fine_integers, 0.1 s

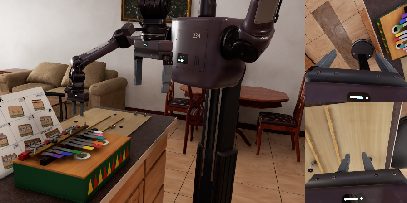R 307 -665 89, 0 0 -100, 54 -84 0, 34. L 477 185 411, 0 0 -100, 0 -100 0, 110. Base. Camera 956 774 548, -62 -75 -24, -78 63 5
30691,-66473,8858,-30147,-8769,-19,3393,47692,18483,41079,-31405,-5,20,11000,0,0,0

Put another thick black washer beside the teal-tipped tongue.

29422,-71354,7303,-30212,-8777,-19,3393,47711,18490,41074,-31410,-3,43,11000,6,-1,2
